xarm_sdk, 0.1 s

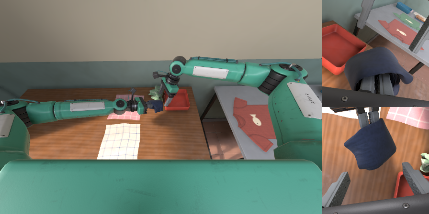R 542 -15 1049, -12 31 -94, 94 34 -1, 89. L 528 31 1006, 32 -89 -32, -88 -41 24, 4. Base. Head 0 54. Camera 129 1 1538, 58 0 -81, 0 -100 0
right.set_servo_cartesian([541.9, -14.5, 1048.8, -179.7, -19.2, 110.0])
right.set_gripper_position(688)
left.set_servo_cartesian([528.0, 31.4, 1006.4, 143.3, -66.5, -31.0])
left.set_gripper_position(32)
base.move(0.0, 0.0, 0.0)
head.move(0.0, 54.3)

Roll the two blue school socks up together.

right.set_servo_cartesian([539.0, -2.8, 1034.0, -180.2, -19.0, 110.2])
right.set_gripper_position(711)
left.set_servo_cartesian([528.3, 31.3, 1006.4, 155.5, -69.3, -44.3])
left.set_gripper_position(1)
